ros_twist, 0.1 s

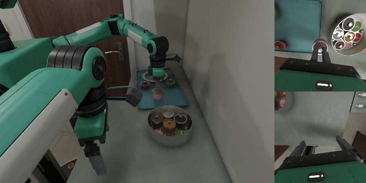R 376 -296 1077, 0 0 -100, 0 -100 0, 110. L 600 74 990, 0 1 -100, -19 -98 -1, 15. Base. Camera 455 -540 1376, 6 84 -54, 99 -12 -8

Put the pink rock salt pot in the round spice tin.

right_twist: {linear: {x: 0.000, y: 0.000, z: 0.000}, angular: {x: 0.00, y: 0.00, z: 0.00}}
right_gripper: {position: 0.110}
left_twist: {linear: {x: -0.057, y: -0.238, z: 0.016}, angular: {x: -0.03, y: -0.02, z: 0.00}}
left_gripper: {position: 0.000}
cmd_vel: {linear: {x: 0.000, y: 0.000}, angular: {z: 0.00}}
